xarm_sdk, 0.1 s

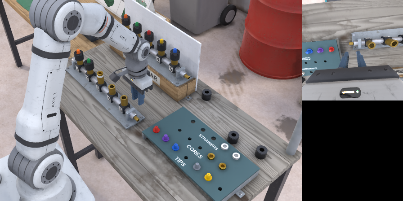R 478 141 128, -1 1 -100, -7 100 1, 24. Base. Camera -29 -668 1048, 41 59 -70, 82 -58 -1
arm.set_servo_cartesian([477.6, 140.8, 128.1, 179.4, -0.3, -176.2])
arm.set_gripper_position(188)
base.move(0.0, 0.0, 0.0)

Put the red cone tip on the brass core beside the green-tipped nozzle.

arm.set_servo_cartesian([483.6, 89.6, 122.3, 179.8, -0.2, -176.3])
base.move(0.2, 0.0, 0.0)
